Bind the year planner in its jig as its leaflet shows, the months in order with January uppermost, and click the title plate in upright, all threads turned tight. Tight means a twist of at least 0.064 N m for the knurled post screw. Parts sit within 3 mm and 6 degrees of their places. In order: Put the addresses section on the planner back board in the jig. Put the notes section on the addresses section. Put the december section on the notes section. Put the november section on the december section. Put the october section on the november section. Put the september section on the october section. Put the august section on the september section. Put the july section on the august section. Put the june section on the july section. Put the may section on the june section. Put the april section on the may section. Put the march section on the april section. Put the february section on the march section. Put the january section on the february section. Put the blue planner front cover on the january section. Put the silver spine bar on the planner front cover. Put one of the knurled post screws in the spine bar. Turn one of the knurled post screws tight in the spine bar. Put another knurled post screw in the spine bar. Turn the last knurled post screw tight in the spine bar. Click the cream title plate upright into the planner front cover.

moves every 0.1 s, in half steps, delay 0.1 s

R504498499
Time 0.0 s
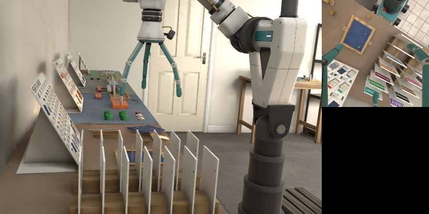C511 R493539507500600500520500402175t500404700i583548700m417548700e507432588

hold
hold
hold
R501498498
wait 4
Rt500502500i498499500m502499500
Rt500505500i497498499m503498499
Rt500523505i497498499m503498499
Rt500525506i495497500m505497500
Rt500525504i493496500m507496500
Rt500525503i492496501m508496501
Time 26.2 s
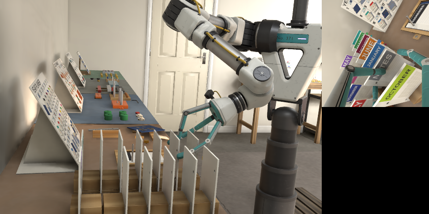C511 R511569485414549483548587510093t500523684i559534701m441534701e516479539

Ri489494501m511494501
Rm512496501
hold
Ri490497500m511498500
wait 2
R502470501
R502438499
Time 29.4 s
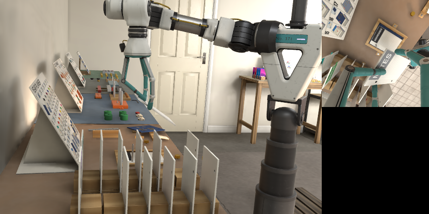C511 R483553520507600502598493520088t500523684i557530701m444530702e487478608

R460600548509500453500
R462602547509500453500
R464604547509500455500
R468604545508500458500
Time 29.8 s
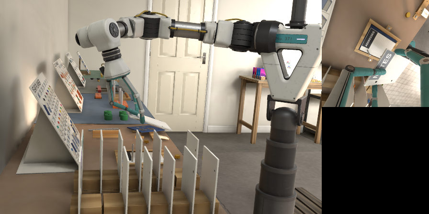C511 R478569529534594507592465519088t500523684i557530701m444530702e486489606

R477592534507500469500e505564442
R487576521
R497546509502500493500
R503522503
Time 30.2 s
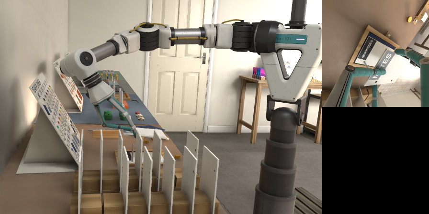C511 R474584535553584511583446517088t500523684i557530701m444530702e487499598

hold
hold
hold
hold
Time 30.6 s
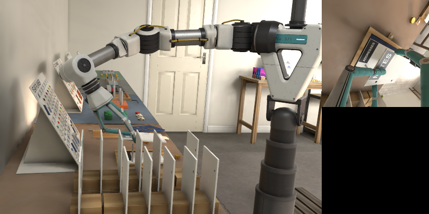C511 R474588535553584511582445517088t500523684i557530701m444530702e487501597

R504504499
R505514496501500498500
R505518496
R504514499
R503508503
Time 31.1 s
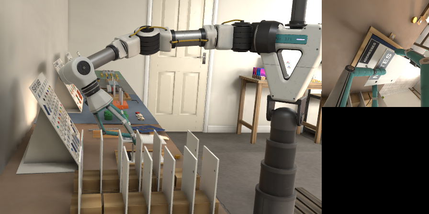C511 R474590535554583512582445517088t500523684i557530701m444530702e487502595

hold
hold
R502498501
R502498499
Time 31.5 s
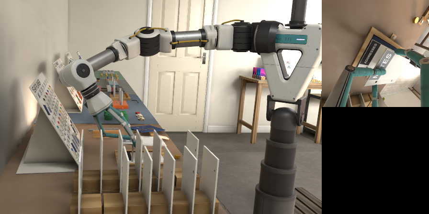C511 R474591535554583512581444517088t500523684i557529701m444530702e487503595

hold
R504498499
hold
R506498498
hold
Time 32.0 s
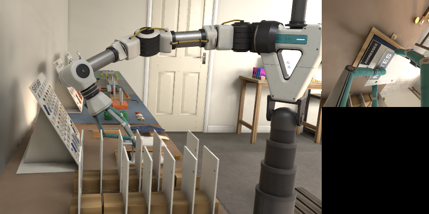C511 R474592535554583512581444517088t500523684i557529701m444530702e488503594

R506498500
R505498503
R505500503
R503502503
hold
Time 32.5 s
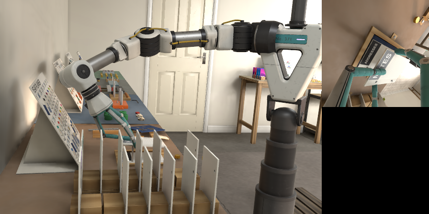C511 R474592535554583512581444517088t500523684i558529701m444530702e488503595

hold
hold
R504504501
R504512501
R504518501
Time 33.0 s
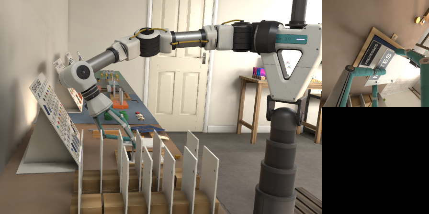C511 R474593535554583512582444517088t500523684i558529701m444530702e488504594

R504520501
R504520501
R504520501
R502520501
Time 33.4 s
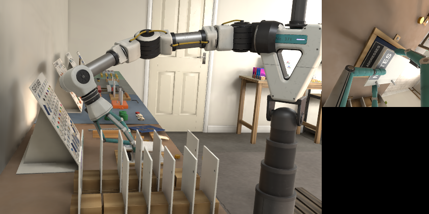C511 R474596535554583512581444516088t500523684i558529701m444530702e488506593

R502520501
R503520503
R502520501
R504520501
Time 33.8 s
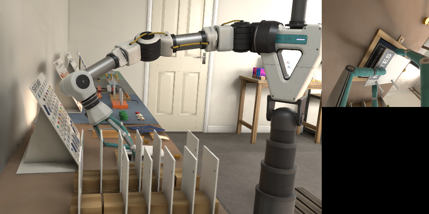C511 R474600535554583512581444517088t500523684i558529701m444530702e488508592

R504520501
hold
hold
hold
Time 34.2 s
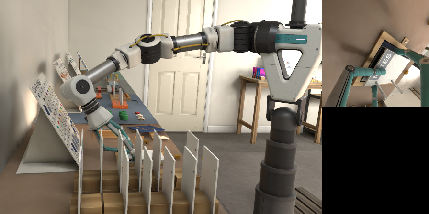C511 R474604535555583512581444517088t500523684i557529701m444530702e489510591

hold
Ri507504500m493504500
Ri511506499m490506499
Rm489506498
Ri509506498m491506498
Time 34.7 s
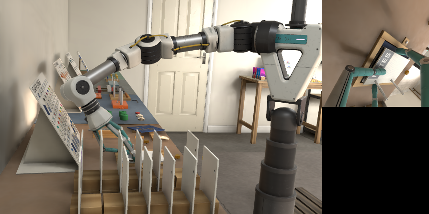C511 R474604535554583512581444517096t500523684i563532701m439533702e489510591

Ri503504499m496504499
Ri500503500
R504498501i498502500m501501500
hold
hold
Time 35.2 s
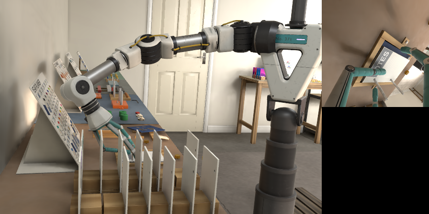C511 R474604535554583512581444517108t500523684i569539700m432539700e489510591

hold
R502456501
R504414499501500502500
R503376491499500511500
R505366484496500520500
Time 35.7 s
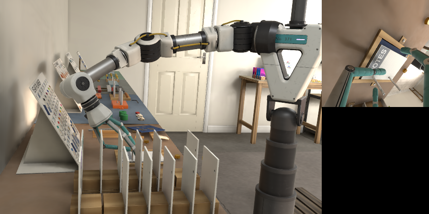C511 R474599534554583511582445517107t500523684i568539700m432539700e488507593

R506376471493500531500
R506394465491500540500e493424540
R508408458491498545500e500428534
R509416455491498547500
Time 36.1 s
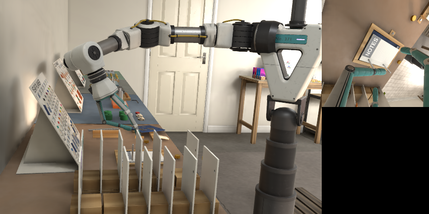C511 R473580530540591509589459518107t500523684i568539700m432539700e486494601

R511418455489500547500
R511424455489500547500
R511430455489500547500
R514436452489500547500
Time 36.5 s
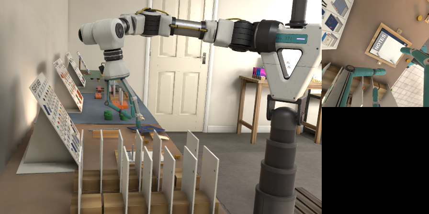C511 R473567523514599504597485520107t500523684i568539700m432539700e487483605

R516444449489500547500
R517452447489500547500
R518460444490500549500
R520468442490498549500
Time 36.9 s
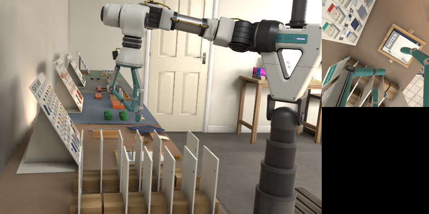C511 R473558514487599498597513520107t500523684i568539700m432539700e488476604

R520476442490498549500
R521484439489500547500
R523490439489500547500
R524494436489500547500e521474420
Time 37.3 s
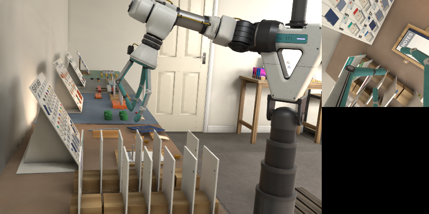C511 R473553504460591492589541519107t500523684i568539700m432539700e490471596

R524498434490498549500
R524500434488498550500
R524504436490500549500
R524506436490500549500
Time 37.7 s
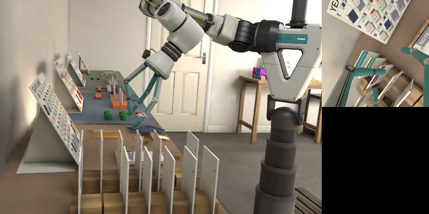C511 R475552492437576487575565516107t500523684i568539700m432539700e494467581

R524506436490500549500
R523508439489498545500
R518504457492498534500
hold
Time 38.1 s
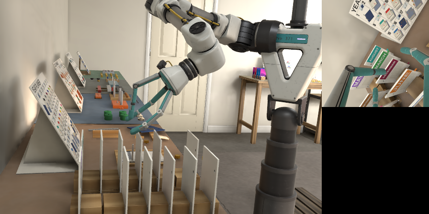C511 R477552481418556484554583512107t500523684i568539700m432539700e501468563

hold
hold
hold
hold
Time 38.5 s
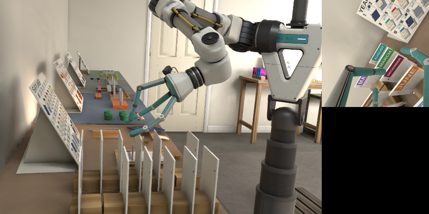C511 R478552478414548482547588510107t500523684i568539700m432539700e503469558

hold
R499524498
R495552497500502500500e502530485
R491576499e502548479
R489578497e501548483
